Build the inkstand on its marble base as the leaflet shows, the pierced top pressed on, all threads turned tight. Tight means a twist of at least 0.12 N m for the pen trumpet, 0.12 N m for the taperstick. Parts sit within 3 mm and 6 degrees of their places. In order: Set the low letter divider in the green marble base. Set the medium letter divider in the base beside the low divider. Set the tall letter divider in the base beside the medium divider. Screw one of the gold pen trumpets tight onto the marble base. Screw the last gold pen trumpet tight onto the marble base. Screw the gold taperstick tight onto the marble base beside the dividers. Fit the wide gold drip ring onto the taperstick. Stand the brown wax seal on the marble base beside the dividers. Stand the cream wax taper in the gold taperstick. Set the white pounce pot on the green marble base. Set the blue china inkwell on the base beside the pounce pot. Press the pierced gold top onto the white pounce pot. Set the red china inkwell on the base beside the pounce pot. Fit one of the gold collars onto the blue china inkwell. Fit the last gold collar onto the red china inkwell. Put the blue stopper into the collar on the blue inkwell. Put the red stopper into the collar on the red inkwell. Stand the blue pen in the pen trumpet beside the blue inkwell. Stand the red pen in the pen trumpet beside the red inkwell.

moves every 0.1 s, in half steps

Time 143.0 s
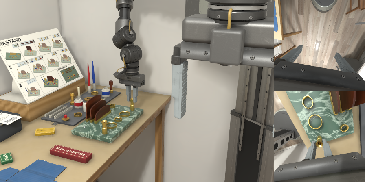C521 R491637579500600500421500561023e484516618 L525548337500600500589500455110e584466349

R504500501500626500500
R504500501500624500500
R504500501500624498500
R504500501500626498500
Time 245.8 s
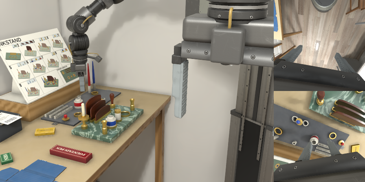C521 R431626592500600500516500401050e474517610 L525548337500600500589501455110e584466350

R457548539500512500500
R477540518
R495526505502502500500
hold
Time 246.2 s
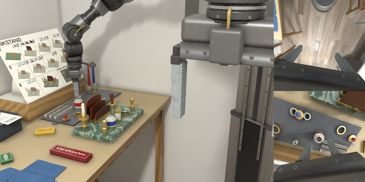C521 R425634597501600499510499401050e470523604 L525548337500600500589500455110e584466350

hold
hold
R500500500
R500508500
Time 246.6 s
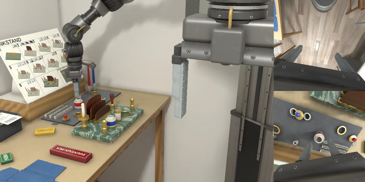C521 R425635598500600500510500400050e470523604 L525548337500600500589501455110e584466350

R500520500
R502534500
R502548500500500502500
R502550500
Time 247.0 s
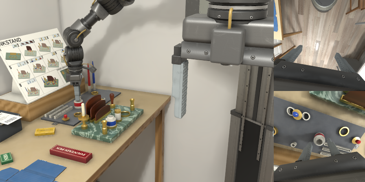C521 R426641598500600500510500400050e470527602 L525548337500600500589501455110e584466350

R500538500
R498520500
hold
hold
